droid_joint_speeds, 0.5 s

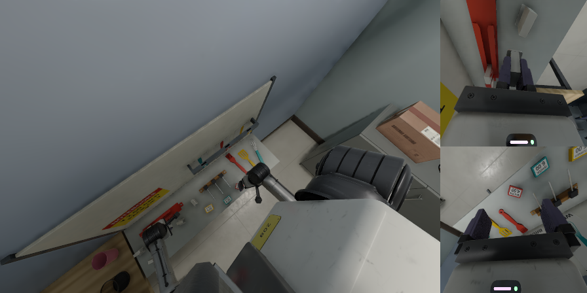R joints -38 -3 6 120 13 -87 26, 139 -217 209, -6 22 -97, 57 81 14, 94. L joints -5 15 -18 83 14 -74 92, 333 246 113, 0 0 -100, -97 24 0, 14. Torso joints 746. Base. Camera 197 -42 1036, 24 -27 -93, -75 -66 0

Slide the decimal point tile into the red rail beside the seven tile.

[0.00, 0.00, 0.00, 0.00, 0.00, 0.00, 0.00, 0.00, 0.39, -0.33, -0.09, -0.72, -0.18, 0.26, 0.15, 1.00, -0.001, 0.000, 0.000, 0.000]
